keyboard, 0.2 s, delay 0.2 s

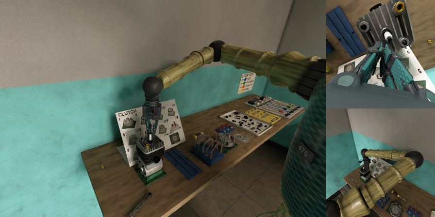R -38 419 637, 0 100 0, -100 0 9, 8. Base. Camera 642, 2 41 91, 100 -4 0

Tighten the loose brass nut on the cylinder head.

> z10
